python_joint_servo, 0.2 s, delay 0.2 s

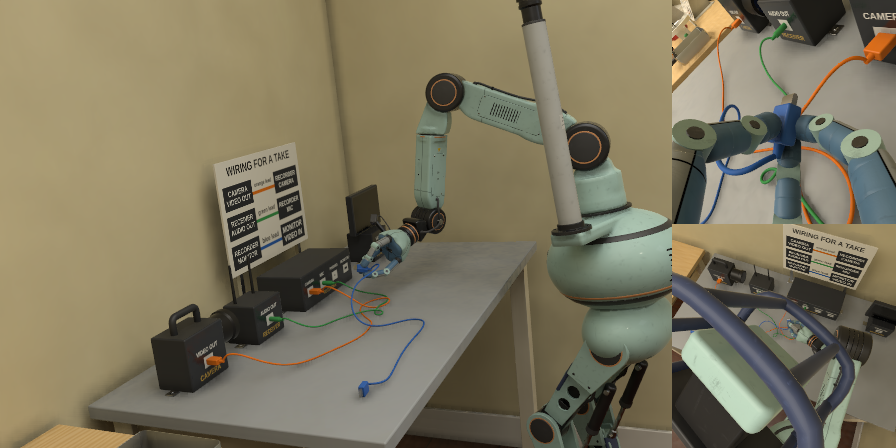R joints -26 51 115 119 66 -21, 368 431 101, 8 95 -30, 42 -30 -86, 9, tips 0 -11 143, 7 11 148, -10 10 149. Torso joints 280. Base. Camera -947 1654 587, 74 -64 -20, -67 -73 -12
arm.servo_j([-0.457, 0.887, 2.005, 2.075, 1.153, -0.367])
arm.gripper.move(0.009)
arm.move_thumb(0.000, -0.011, 0.143)
arm.move_index(0.007, 0.011, 0.148)
arm.move_middle(-0.010, 0.010, 0.149)
torso.move(0.280)
base.move(0.000, 0.000, 0.000)

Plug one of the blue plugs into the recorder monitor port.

arm.servo_j([-0.278, 0.873, 2.016, 2.048, 1.193, -0.141])
arm.gripper.move(0.000)
arm.move_thumb(0.000, 0.009, 0.131)
arm.move_index(-0.001, -0.009, 0.139)
arm.move_middle(-0.009, -0.001, 0.145)
